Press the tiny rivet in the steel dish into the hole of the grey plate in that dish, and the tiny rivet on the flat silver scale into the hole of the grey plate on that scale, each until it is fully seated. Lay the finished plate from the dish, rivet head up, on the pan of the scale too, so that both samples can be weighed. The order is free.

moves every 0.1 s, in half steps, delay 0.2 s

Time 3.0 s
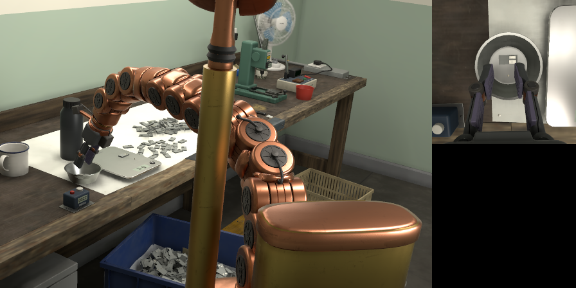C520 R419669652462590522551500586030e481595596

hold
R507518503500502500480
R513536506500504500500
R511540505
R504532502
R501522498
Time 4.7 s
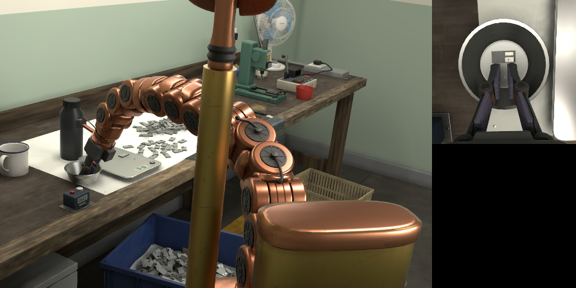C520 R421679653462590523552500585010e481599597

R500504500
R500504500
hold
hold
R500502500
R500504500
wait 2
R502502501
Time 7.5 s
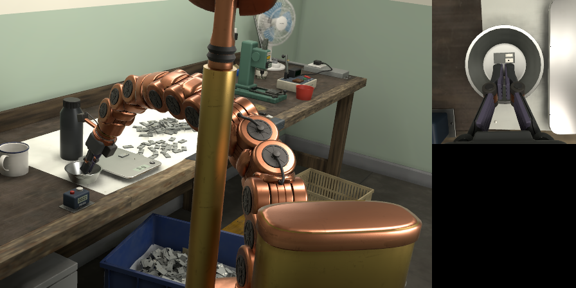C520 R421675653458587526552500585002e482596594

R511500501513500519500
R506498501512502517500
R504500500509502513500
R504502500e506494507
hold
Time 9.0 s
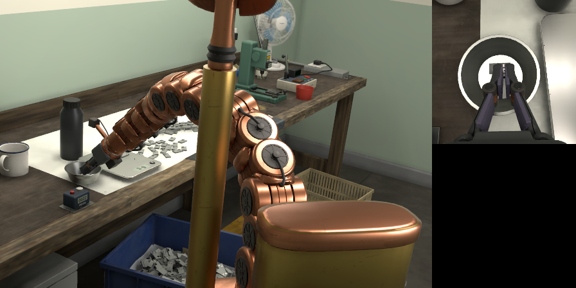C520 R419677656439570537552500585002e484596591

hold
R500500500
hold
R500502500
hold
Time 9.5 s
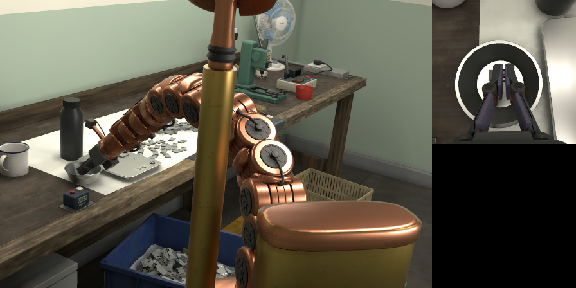C520 R418679657439570538553500585002e483599593

hold
R500500500
R501502498
R503502499
hold
hold
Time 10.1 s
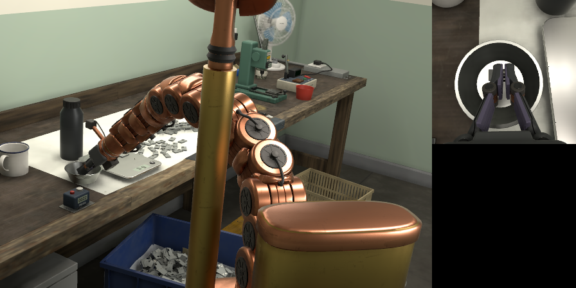C520 R418679657439569538553500585002e483599593

hold
R500502500500500500510
R500500500500500500503
hold
hold
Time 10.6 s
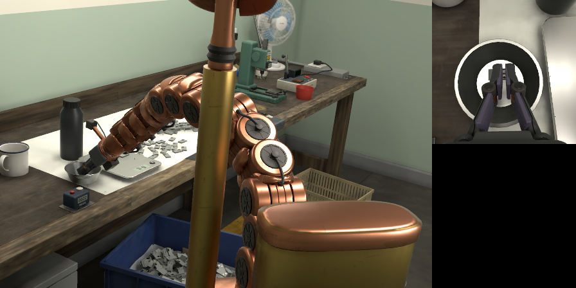C520 R418679657439569538553500585008e483599593

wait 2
R500496500
R500492500500500500495
R497490496500500500492
R495494496
R495500496
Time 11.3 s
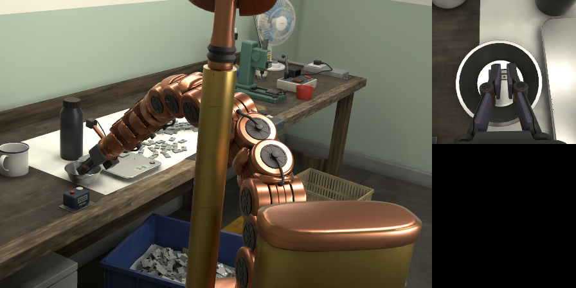C520 R418678657439569538553500585007e483598593

R498504499
R500508500
R500512500
R500512500
R500512500
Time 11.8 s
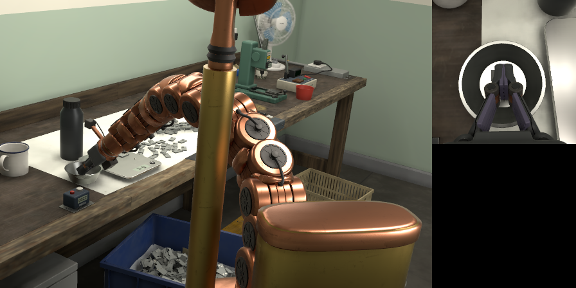C520 R417679656439569538553500585000e483599593

R500512500
hold
hold
R500500500
R501488498
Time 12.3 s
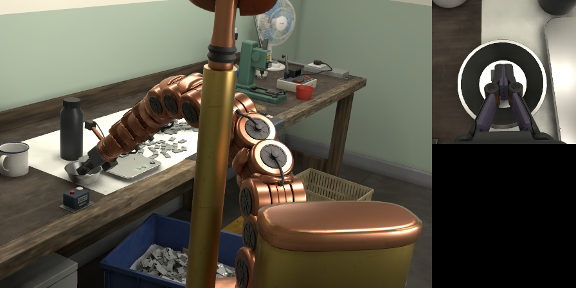C520 R417679656438569538553500585000e483599593

R497484496496498494500
R496490498494498489540
R498494499490500484540
R501496498489500482540
R500494500490500484537
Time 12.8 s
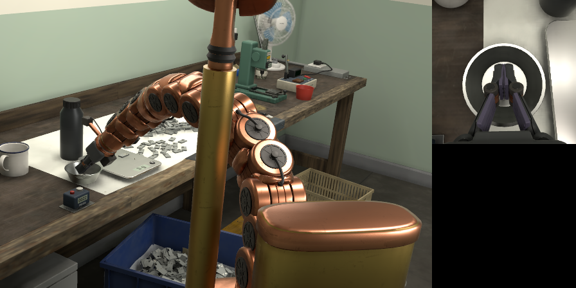C520 R416677656444575534552500585005e482597593

R502496501493500488500
hold
hold
hold
hold
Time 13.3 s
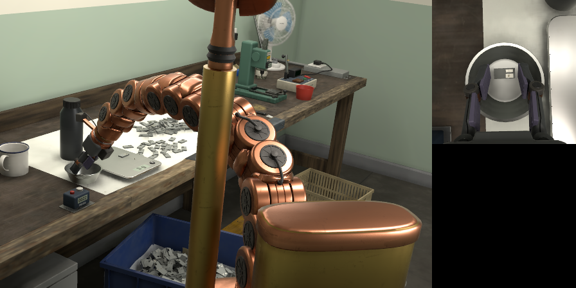C520 R416676656451582530552500585042e481597595

R501510498
R501516498
R500520500498500499500
R500518500
hold
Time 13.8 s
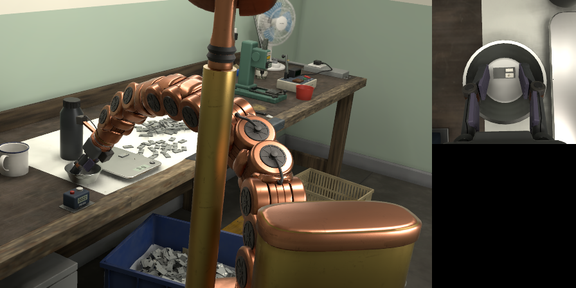C520 R416678656451582530552500585042e481599595

R503502499
hold
hold
R500500500500500500489
hold
hold
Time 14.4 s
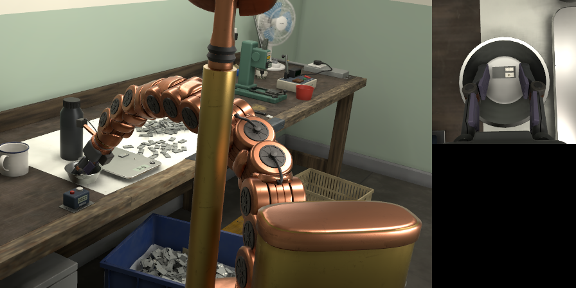C520 R417680656451582530552500585042e481600596

hold
hold
R500500500
R500500500500500500496
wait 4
R500480500
R502458501
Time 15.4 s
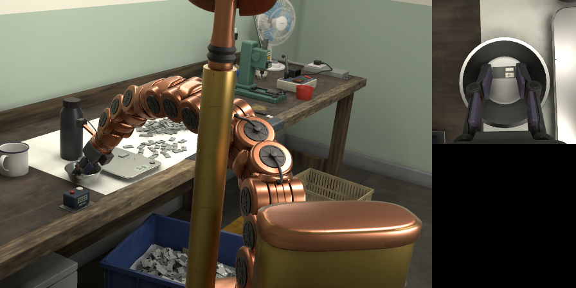C520 R417680656451582530552500585034e481600596

R509438509
R519434520
R540452541
R558482560
R566496571
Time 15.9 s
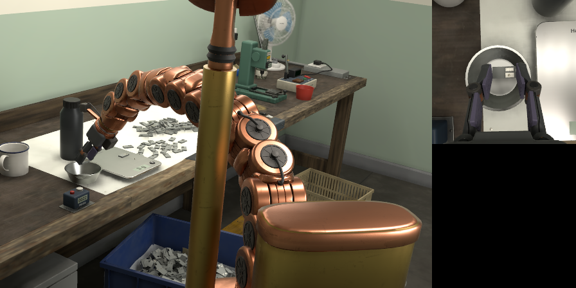C520 R421666660452582530552500585034e485592597

R567502569
R565508564
R556510559
R532518539
R509532518
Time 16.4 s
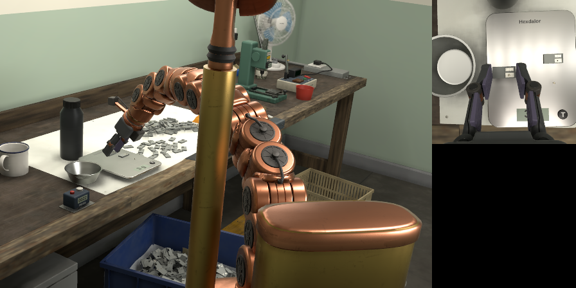C520 R439667678451582529552500586034e499597610

R498526504
hold
hold
hold
hold
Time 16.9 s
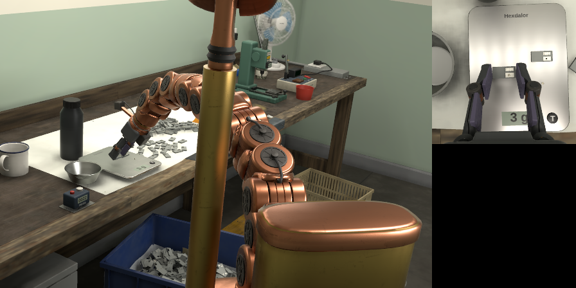C520 R440672680451582530552500585034e499600612

R496510503
R491520505
R491520505
R495512502
R497510501
R497510501
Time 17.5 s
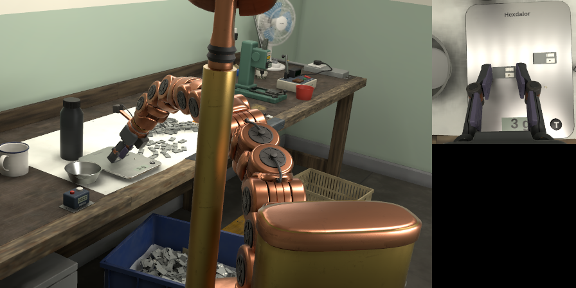C520 R439675681451582529552500585034e499603614

R500506500
hold
hold
R500502500500500500510
R500500500500500500508
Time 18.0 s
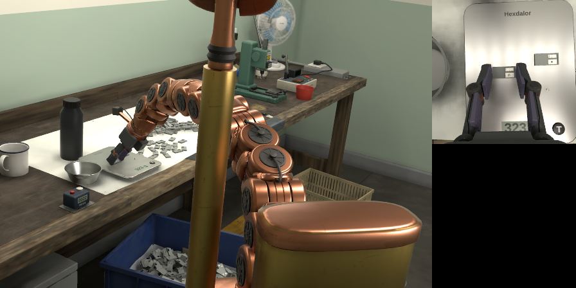C520 R438676681451582530552500585034e498604614

hold
hold
hold
hold
hold
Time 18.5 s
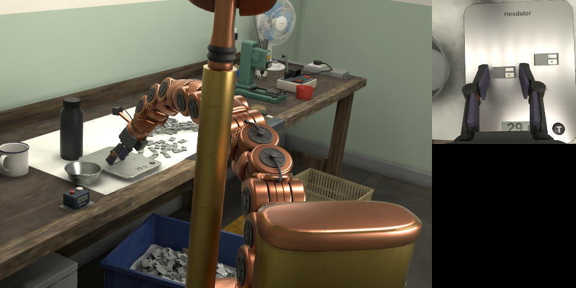C520 R438676681451582530552500585042e498604614

R507480503500500500478
R515462511501500503500
R538468531504500506500e540494514
R559490549507500510500e557508524
R559498548507500510500e556514526
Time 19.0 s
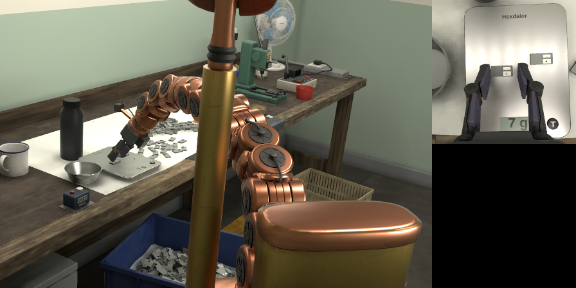C520 R440672682450581530552500585035e500602614

R541500535503500508500e540512519
R522500519502500505500e522508510
hold
hold
hold
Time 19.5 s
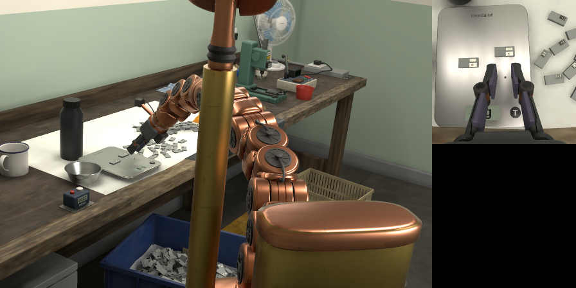C520 R452671692445576533552500585020e511605619

R498514499500500500490
R498528499
R498528499
R500518500
R500510500
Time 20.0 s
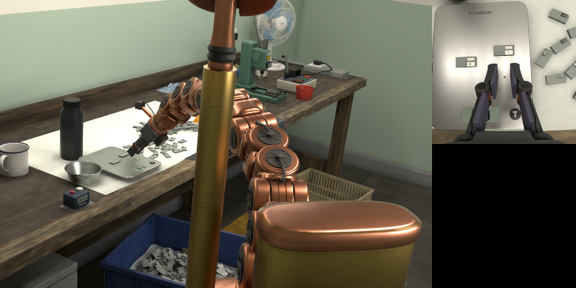C520 R451675692445576533552500585011e511607620

hold
hold
R500502500
R500504500
hold
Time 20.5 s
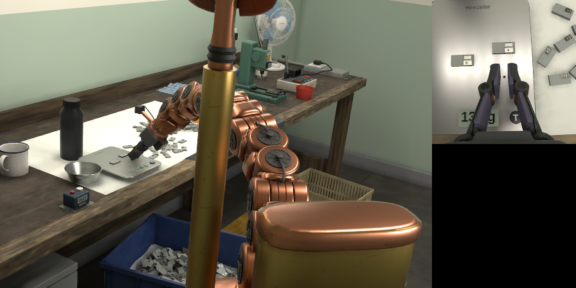C520 R451676692445576534552500585010e511608620

hold
R500502500
R500500500
R500498500
hold
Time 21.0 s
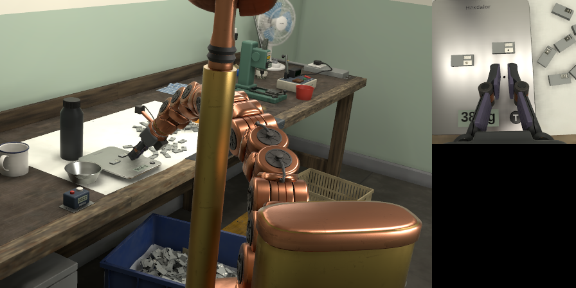C520 R451676692445576534552500585010e511608620

hold
hold
R500500500500500500490
hold
hold
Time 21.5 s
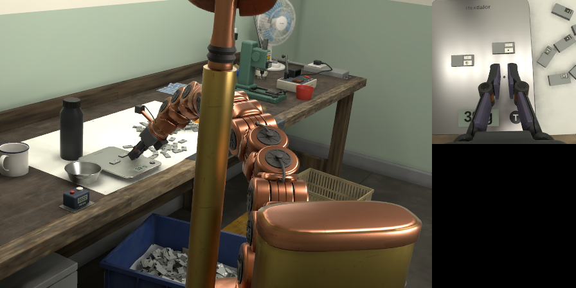C520 R451676692445576533552500585010e511608620

hold
hold
hold
hold
hold
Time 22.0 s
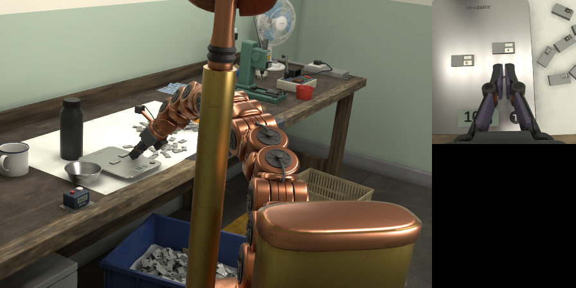C520 R451676692445576533552500585003e511608620

hold
hold
R500498500504500506500
R499498502507500512500
R500496504511500518500
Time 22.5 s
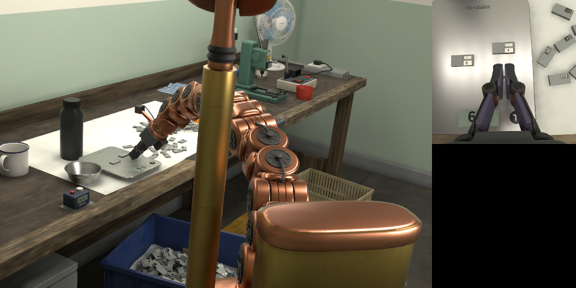C520 R451676692445576533552500585002e511608620

R501496507515500525500
R501494507516500527500e533524491
R505494509517502525500
R502496505512500521500
R501498503508500515500
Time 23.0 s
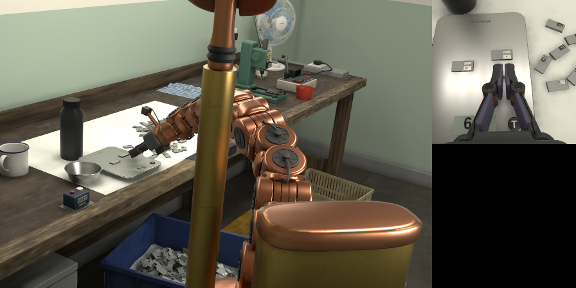C520 R451675693431559542552500585002e518612617

hold
R500500500
hold
hold
R485498508
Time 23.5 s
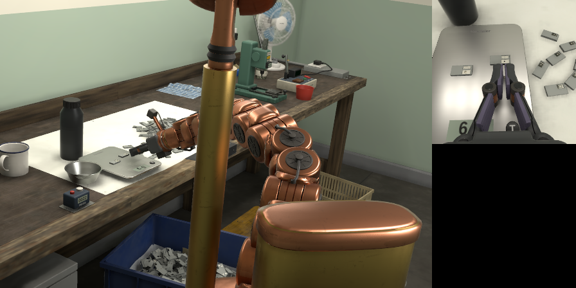C520 R451675694427550545553500585002e521616617

R473500516
R467502518
R472500518502500501500
R483498512
hold
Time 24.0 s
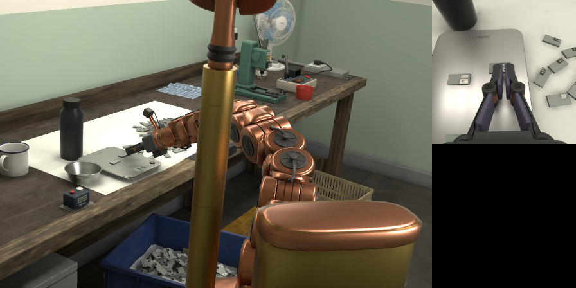C520 R447675696426551545552500585002e518617620

hold
R499504497
R500504500
R500504500
hold
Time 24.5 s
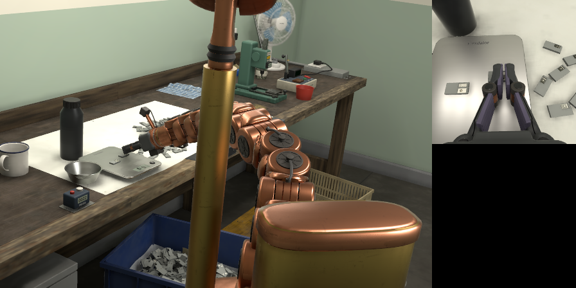C520 R444675698426550545552500585002e516619621

hold
hold
hold
R503502499
hold
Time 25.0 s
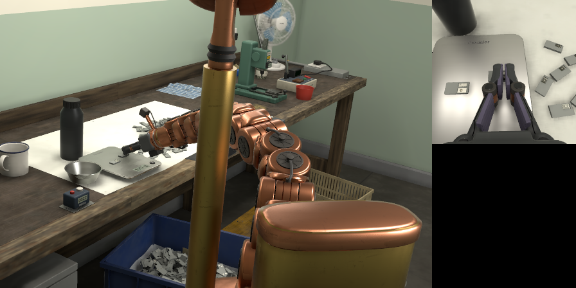C520 R444675698426550545552500585002e516619621

R503502499
hold
R502502501
hold
hold
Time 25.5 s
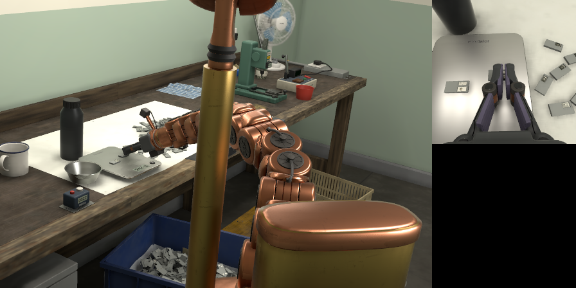C520 R445676698426550545552500585002e517619621

R500502500500500500510
R500500500500500500503
hold
hold
hold
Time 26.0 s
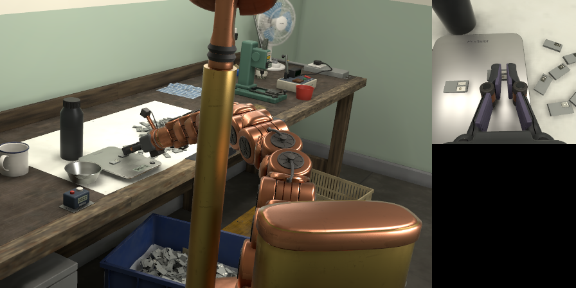C520 R445676698426550545552500585010e517619621

hold
hold
R500496500
R500492500500500500492
R497490496
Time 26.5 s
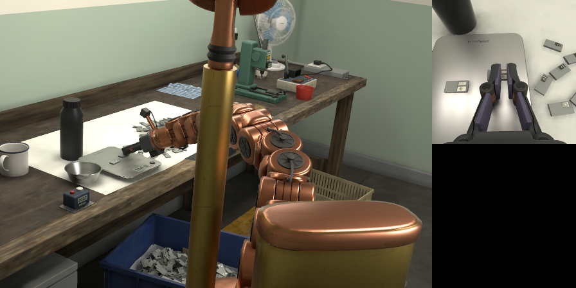C520 R445676698426550545552500585008e517619621

R495494496
R497498496
R498502499
R500506500
R500510500
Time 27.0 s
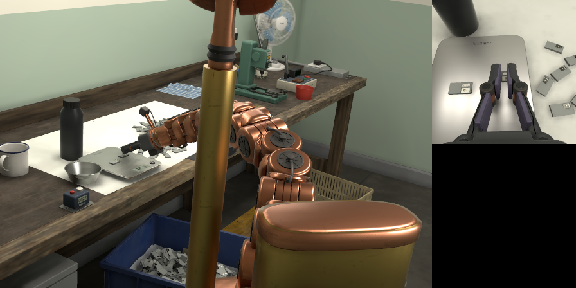C520 R444674697426550545552500585007e516618620

R500512500
R498514499
hold
R498512499498500499500
hold
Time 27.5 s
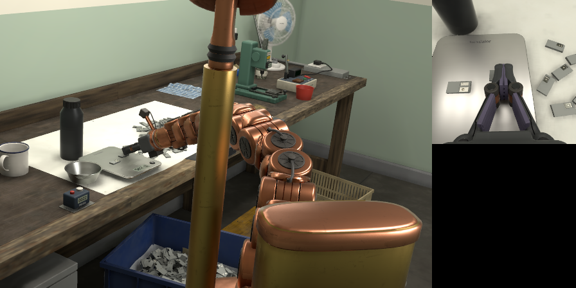C520 R444676697426549546552499585000e517619620

hold
R498498499
R501484498
R503462493494500493500
R507446486493502488540
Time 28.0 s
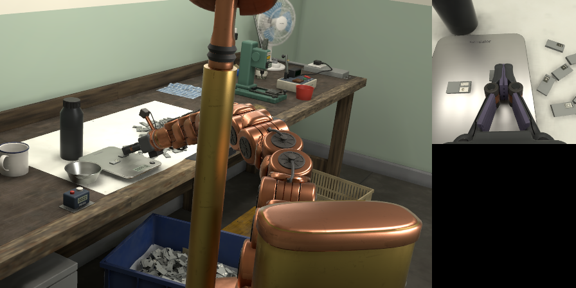C520 R444675697426550545552500585000e516618620

R513434473494506489540e483418466
R520432461494510493540e487416448
R526428455497514496540
R526428453499516497540
R525438456499516497533
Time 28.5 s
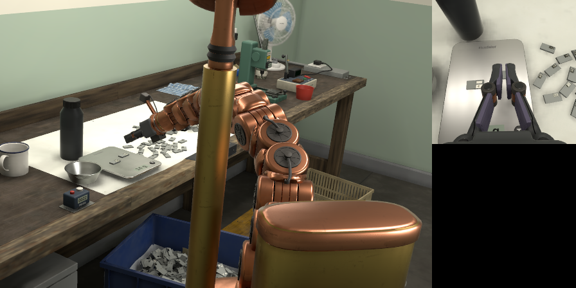C520 R448659691432557547557500582012e512596609

R519452465498512499500
R512468479498506499500
R507488490
hold
hold
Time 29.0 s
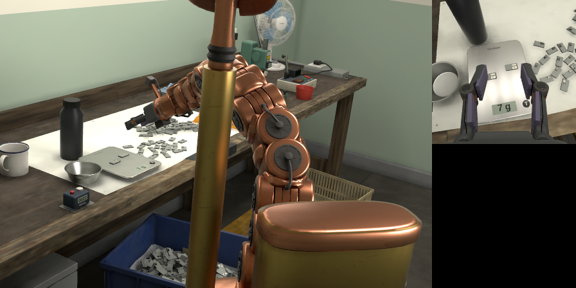C520 R453646682437557553565500576050e509583597

hold
R500500500500502500500
hold
hold
hold
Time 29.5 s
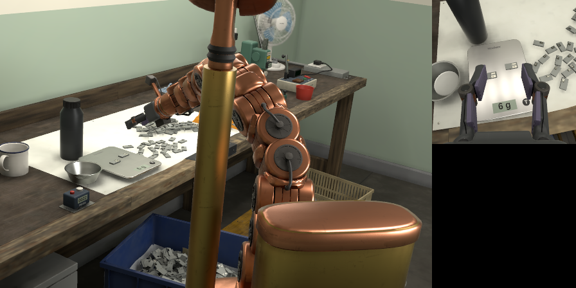C520 R453646682438557554565500576050e508583596

hold
hold
hold
hold
hold
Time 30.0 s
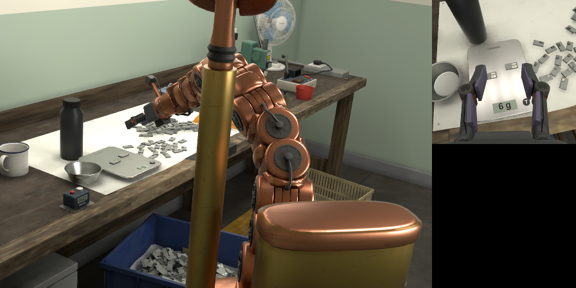C520 R453646682438557554566500576050e508583596

hold
hold
hold
hold
hold
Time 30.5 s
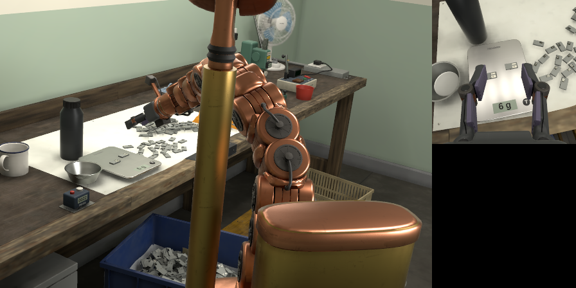C520 R453646682438557554566500576050e508583596

done
